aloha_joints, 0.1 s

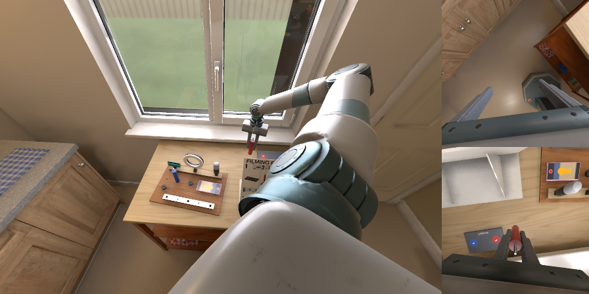R joints 29 91 -65 94 88 -54 -104, 370 -677 987, 0 1 -100, 95 31 0, 24. L joints 40 58 -52 124 67 -97 55, 463 331 1056, 0 0 -100, 0 -100 0, 128. Torso joints 945. Base. Head -51 47. Camera 104 -64 1670, 43 -53 -73, -78 -63 0
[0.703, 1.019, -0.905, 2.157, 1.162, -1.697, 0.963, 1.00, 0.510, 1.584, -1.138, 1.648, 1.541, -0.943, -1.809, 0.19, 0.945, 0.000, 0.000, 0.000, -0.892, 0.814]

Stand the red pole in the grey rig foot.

[0.704, 1.019, -0.906, 2.157, 1.162, -1.698, 0.964, 1.00, 0.460, 1.575, -1.179, 1.464, 1.670, -0.856, -2.139, 0.00, 0.945, 0.000, 0.000, 0.000, -0.890, 0.814]
